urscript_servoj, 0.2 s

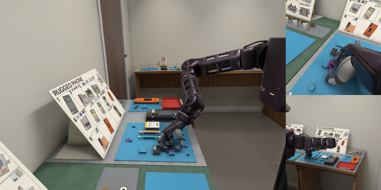R joints 77 28 -112 116 17 -51 124, 440 70 7, -5 50 -86, 99 11 1, 15, tips 14 20 91, 14 59 91, 6 37 63, -8 33 56, -18 33 50. Torso joints 617. Base. Camera 432 606 411, 18 -93 -32, -98 -18 -4
servoj([1.3472, 0.4846, -1.9572, 2.0231, 0.2949, -0.8948, 2.1586])
rq_move(208)
set_thumb([0.014, 0.020, 0.091])
set_index([0.014, 0.059, 0.091])
set_middle([0.006, 0.037, 0.063])
set_ring([-0.008, 0.033, 0.056])
set_little([-0.018, 0.033, 0.050])
set_torso([0.617])
set_base([0.000, 0.000, 0.0000])

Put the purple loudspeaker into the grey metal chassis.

servoj([1.3405, 0.4848, -1.9568, 2.0170, 0.2886, -0.8928, 2.1589])
rq_move(209)
set_index([0.014, 0.059, 0.092])
set_middle([0.006, 0.037, 0.062])
set_ring([-0.008, 0.034, 0.055])
